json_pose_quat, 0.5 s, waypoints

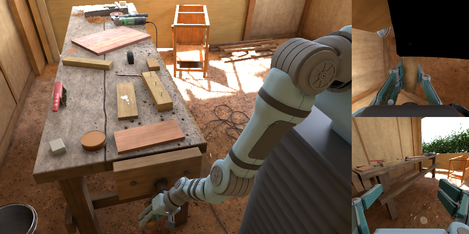R 355 -296 830, 76 64 -7, 63 -77 -11, 120. L 202 522 592, 17 57 -80, 0 -82 -58, 24. Camera -325 556 1449, 77 -21 -60, -25 -97 0
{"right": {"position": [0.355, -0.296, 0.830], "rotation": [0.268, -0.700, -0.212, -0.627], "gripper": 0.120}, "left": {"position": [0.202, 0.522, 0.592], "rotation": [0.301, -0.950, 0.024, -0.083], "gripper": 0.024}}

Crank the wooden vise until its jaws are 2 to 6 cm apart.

{"right": {"position": [0.355, -0.295, 0.831]}, "left": {"position": [0.200, 0.437, 0.573], "rotation": [0.299, -0.951, 0.023, -0.082], "gripper": 0.018}}
